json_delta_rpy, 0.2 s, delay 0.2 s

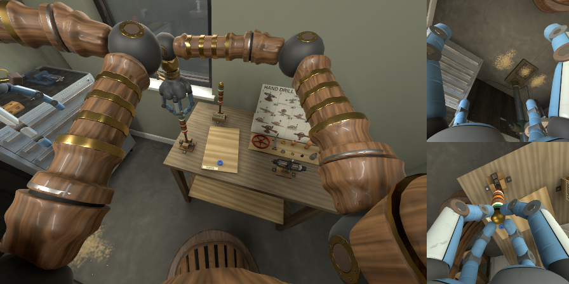R 693 91 274, 0 0 -100, 0 -100 0, 26, tips 0 -24 178, 23 -4 178, 5 22 178, -22 4 178. L 489 533 427, 5 1 -100, -56 -83 -4, 195, tips 0 110 179, 110 0 179, 0 -110 179, -110 0 179. Camera 113 -7 762, 61 -7 -79, -10 -99 0

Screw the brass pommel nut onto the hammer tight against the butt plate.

{"right": {"position": {"x": 4.3, "y": -7.1, "z": 27.3}, "rotation": {"roll": 1.2, "pitch": -2.3, "yaw": 0.0}, "grip": 0.39, "thumb": {"thumb_x": 0.0, "thumb_y": -12.0, "thumb_z": -0.4}, "index": {"index_x": 10.7, "index_y": 0.3, "index_z": -0.2}, "middle": {"middle_x": -0.8, "middle_y": 10.6, "middle_z": -0.1}, "ring": {"ring_x": -12.0, "ring_y": -1.3, "ring_z": -0.6}}, "left": {"position": {"x": 0.4, "y": 0.4, "z": -0.4}}}
